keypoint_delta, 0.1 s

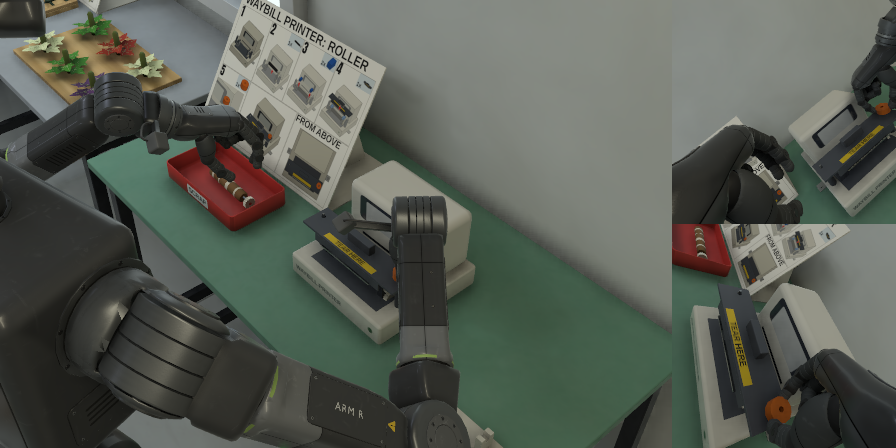R 99 928 934, 0 100 -1, 8 1 100, 10, tips 15 29 124, 15 66 125, 7 44 65, -10 41 57, -22 41 52. L -153 810 1050, 34 94 7, -84 33 -42, 30, tips 14 -24 124, 24 -69 125, 6 -69 125, -10 -40 66, -22 -39 60. Base. Camera 1052, 0 66 75, 100 1 0

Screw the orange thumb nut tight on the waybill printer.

R499500501492500514511500486t502517495i503482494m500501498r500501499l500500500 L500500500t500500500i500500500m500500500l500500500 B500500500
